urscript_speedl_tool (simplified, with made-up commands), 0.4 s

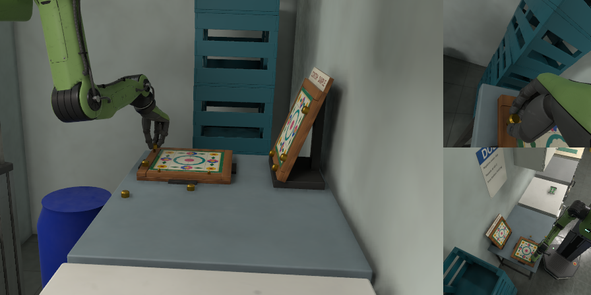R -202 391 1388, 0 100 0, 50 0 86, 13, tips 16 32 124, 24 60 125, 7 60 125, -11 43 56. Base. Camera 1283, 1 27 96, 100 -3 0

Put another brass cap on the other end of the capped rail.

speedl(in_tool([0.002, 0.001, 0.010, 0.00, 0.00, 0.00]), a=5)
rq_move(253)
set_thumb([0.000, 0.000, 0.000])
set_index([0.000, 0.000, 0.000])
set_middle([0.000, 0.000, 0.000])
set_ring([0.000, 0.000, 0.000])
set_base([0.000, 0.000, 0.000])
